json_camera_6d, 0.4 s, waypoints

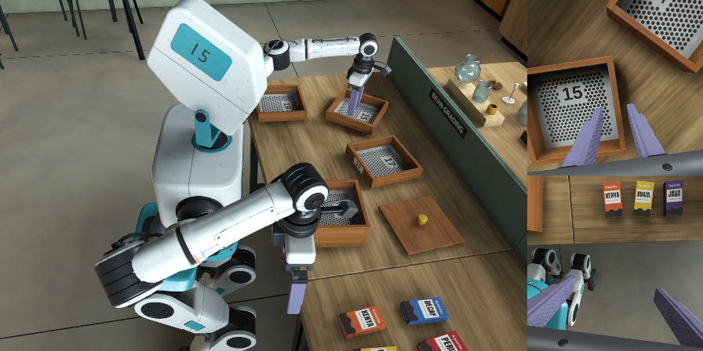R 55 201 861, -4 71 70, 2 71 -71, 128. L 333 -247 1603, -4 71 70, -48 60 -64, 40. Base. Camera 1029, 4 -71 -70
{"right": {"position": [0.055, 0.201, 0.861], "rotation": [0.999, 0.013, 0.040, 0.019, 0.706, -0.708], "gripper": 0.128}, "left": {"position": [0.333, -0.247, 1.603], "rotation": [0.876, 0.363, -0.319, -0.481, 0.601, -0.638], "gripper": 0.040}, "base": [0.000, 0.000, 0.000]}

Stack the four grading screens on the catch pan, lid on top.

{"right": {"position": [0.055, 0.201, 0.861], "rotation": [0.999, 0.013, 0.040, 0.019, 0.706, -0.708], "gripper": 0.128}, "left": {"position": [0.334, -0.245, 1.606], "rotation": [0.873, 0.363, -0.326, -0.487, 0.602, -0.633], "gripper": 0.040}, "base": [0.000, 0.000, 0.000]}
